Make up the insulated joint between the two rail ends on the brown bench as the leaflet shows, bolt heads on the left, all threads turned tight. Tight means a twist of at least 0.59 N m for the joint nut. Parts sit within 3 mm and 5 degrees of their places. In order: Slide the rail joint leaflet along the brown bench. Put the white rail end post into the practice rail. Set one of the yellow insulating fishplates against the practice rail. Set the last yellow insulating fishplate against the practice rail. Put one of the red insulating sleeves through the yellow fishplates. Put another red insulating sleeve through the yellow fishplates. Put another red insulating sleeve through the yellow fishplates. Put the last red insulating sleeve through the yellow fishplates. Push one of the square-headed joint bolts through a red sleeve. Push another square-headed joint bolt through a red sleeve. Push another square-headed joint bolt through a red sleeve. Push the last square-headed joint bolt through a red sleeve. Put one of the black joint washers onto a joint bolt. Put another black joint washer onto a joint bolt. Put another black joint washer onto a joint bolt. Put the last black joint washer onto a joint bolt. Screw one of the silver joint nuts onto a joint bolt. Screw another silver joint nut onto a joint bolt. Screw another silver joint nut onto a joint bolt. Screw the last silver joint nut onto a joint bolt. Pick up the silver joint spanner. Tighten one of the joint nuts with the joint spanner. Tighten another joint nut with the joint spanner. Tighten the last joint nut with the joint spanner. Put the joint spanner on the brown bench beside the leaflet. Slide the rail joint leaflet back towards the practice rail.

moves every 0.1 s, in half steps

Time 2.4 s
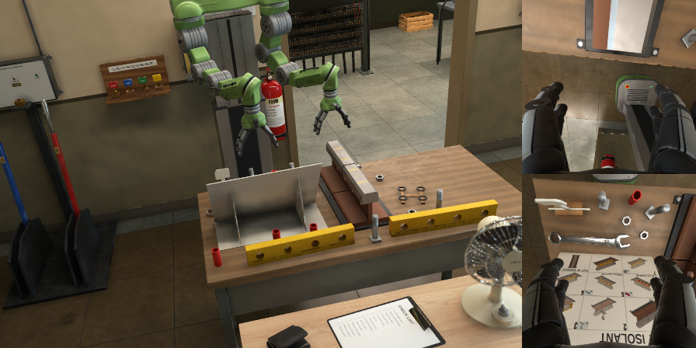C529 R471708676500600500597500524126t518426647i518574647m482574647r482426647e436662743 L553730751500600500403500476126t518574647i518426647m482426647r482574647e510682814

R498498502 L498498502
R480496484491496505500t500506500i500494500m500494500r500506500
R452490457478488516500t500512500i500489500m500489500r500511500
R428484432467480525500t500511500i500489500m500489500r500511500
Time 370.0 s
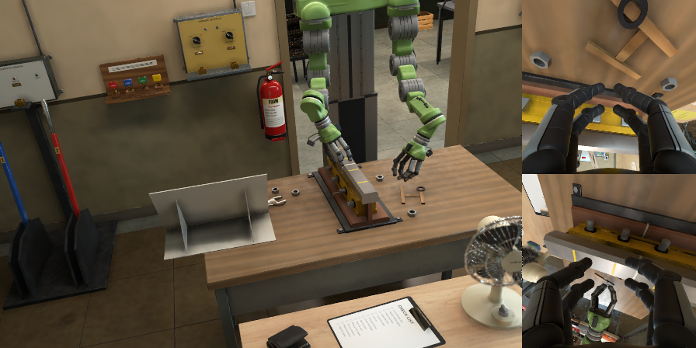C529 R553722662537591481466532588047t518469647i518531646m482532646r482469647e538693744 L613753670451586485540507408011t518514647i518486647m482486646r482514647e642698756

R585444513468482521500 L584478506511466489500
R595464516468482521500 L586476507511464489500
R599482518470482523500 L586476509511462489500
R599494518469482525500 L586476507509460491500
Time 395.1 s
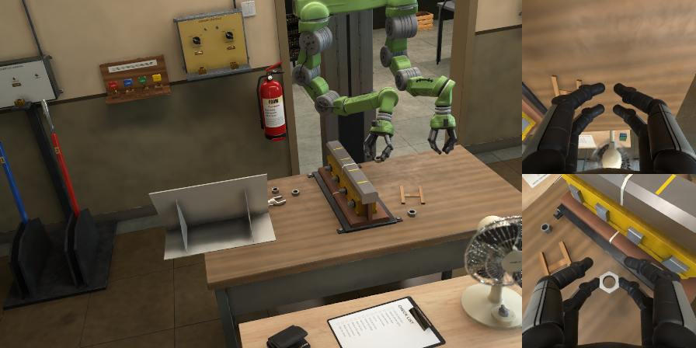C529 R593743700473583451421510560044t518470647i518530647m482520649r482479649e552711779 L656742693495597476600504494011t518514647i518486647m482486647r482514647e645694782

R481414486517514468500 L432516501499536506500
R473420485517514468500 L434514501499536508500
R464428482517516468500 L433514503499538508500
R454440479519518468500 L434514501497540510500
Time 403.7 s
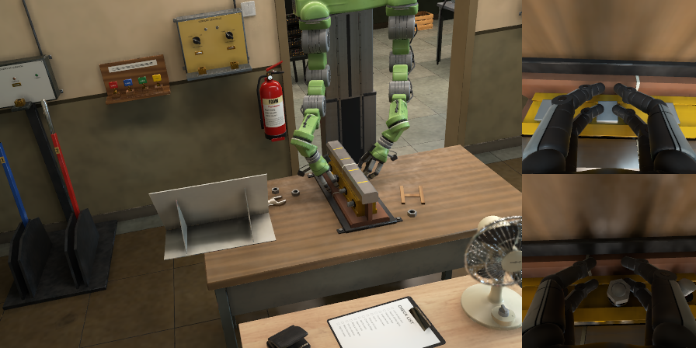C529 R542762682541591508483499599035t518475647i518525646m482531648r482475646e535702752 L577761691442581490517500401011t518514647i518486647m482485647r482513646e633704773

R493450546r500499500 Lm500499501
R490506555m500492498
R493558533m500498499 Lm500498501
R499568494 Lr500501500
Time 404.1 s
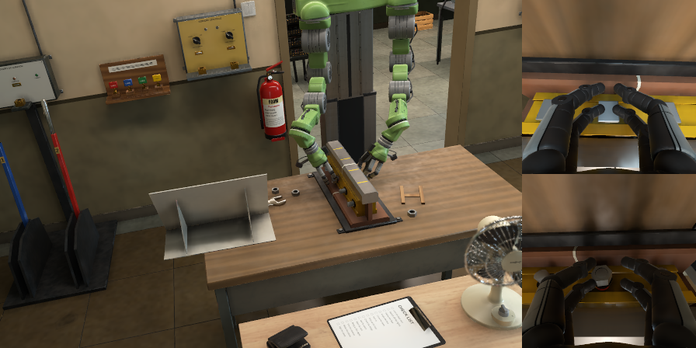C529 R541759689542591506484501599035t518475647i518525646m482525646r482469647e536703759 L577761692442581490517500401011t518514647i518486647m482486646r482514646e633704772

R506548460m500501500r500506500
R507494450r500507500
R505442470r500502500
R499430510 Lm500499501r500501501
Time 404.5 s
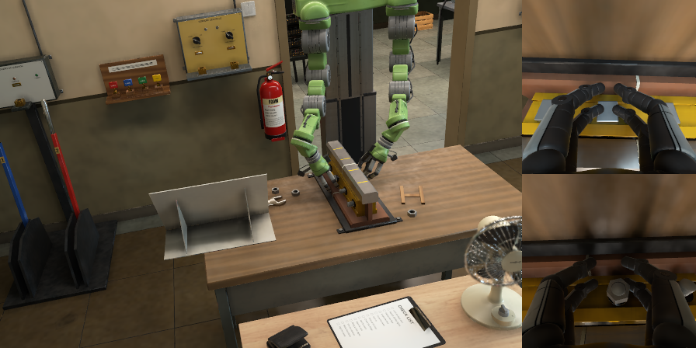C529 R542762682542591508483499599035t518475647i518525646m482531648r482475647e535702752 L577761691442581490517500401011t518514647i518486647m482485647r482513646e633704773

R491450545m500493499
R488504555m500491498
R492558535m500497500
R500570496m500499500
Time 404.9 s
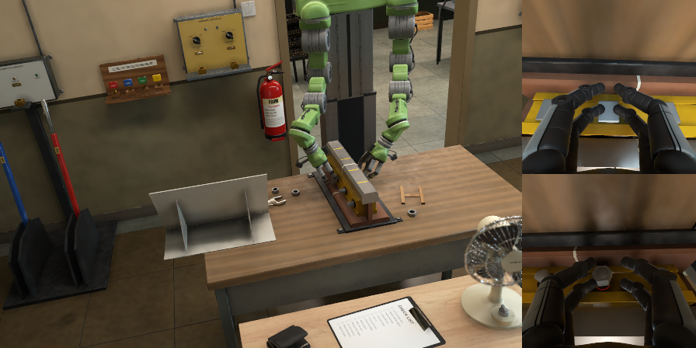C529 R541759689542591506484501599035t518475647i518525646m482524646r482470647e536703759 L577761692442581490517500401011t518514647i518486647m482487646r482515647e633704772

R506548462m500501500 L492498497
R507492450m500501500r500507499
R505440470r500502500
R499430510 Lm500499501
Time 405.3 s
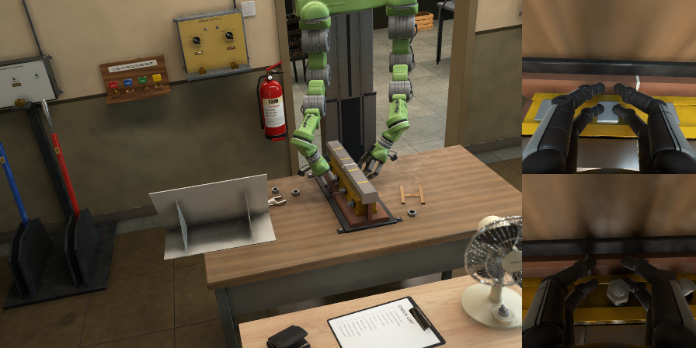C529 R542761682541591508483499599035t518475647i518525646m482532648r482475646e535702753 L577761691442581490517500401011t518514647i518486647m482485647r482513646e633704773

R493452546m500493498
R490506555m500492498
R493558533m500498500 Lm500499501
R498568496
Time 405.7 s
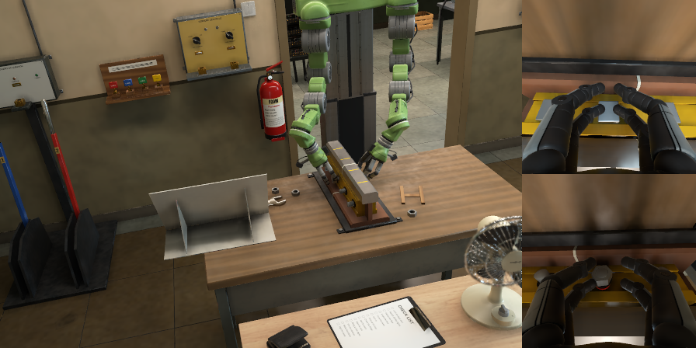C529 R541759689542591506484501599035t518475647i518525646m482525646r482470647e536703759 L577761692442581490517500401011t518514647i518486647m482487647r482515647e633704773

R506548462 Lm500498501
R507494450r500507499
R505442470r500502499
R499430510
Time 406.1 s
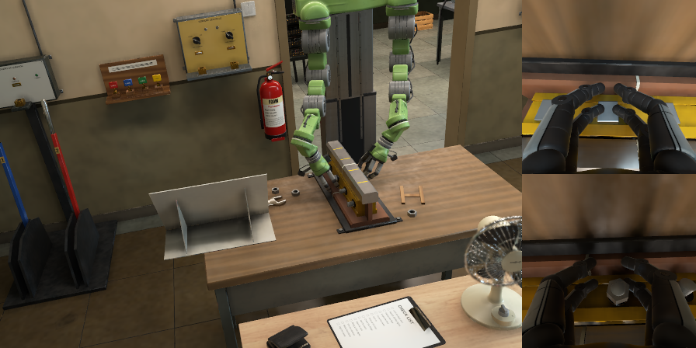C529 R542761682542591508483499599035t518475647i518525646m482531648r482475646e535702752 L577761692442581490517500401011t518514647i518486647m482485647r482513646e633704773

R491452545r500499500 Lr500501500
R490506555m500492498 Lm500499500
R492558535m500498499
R500568496
